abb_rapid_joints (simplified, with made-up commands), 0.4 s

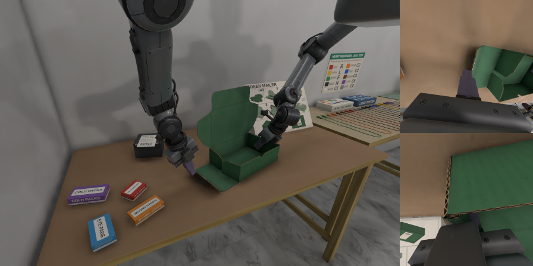R joints 50 11 -122 89 -29 -69 -32, 330 -22 35, 54 -2 -84, 0 100 -2, 13. L joints 42 66 -91 89 -38 4 -75, 333 366 67, 0 -36 -93, 0 -93 36, 0. Torso joints 619. Base. Camera -126 685 461, 72 -56 -41, -62 -78 -1
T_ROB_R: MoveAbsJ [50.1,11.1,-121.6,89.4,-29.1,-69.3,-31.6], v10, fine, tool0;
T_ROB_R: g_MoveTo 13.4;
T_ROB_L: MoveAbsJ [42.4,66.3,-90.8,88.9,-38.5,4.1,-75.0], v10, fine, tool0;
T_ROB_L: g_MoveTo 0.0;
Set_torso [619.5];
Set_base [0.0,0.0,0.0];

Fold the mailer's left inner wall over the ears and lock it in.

T_ROB_R: MoveAbsJ [50.7,9.2,-125.6,88.2,-26.1,-70.9,-31.3], v40, fine, tool0;
T_ROB_R: g_MoveTo 0.0;
T_ROB_L: MoveAbsJ [40.1,64.0,-90.8,82.9,-35.6,11.5,-77.6], v60, fine, tool0;
T_ROB_L: g_MoveTo 40.0;
Set_torso [618.4];
Set_base [0.1,0.1,0.0];
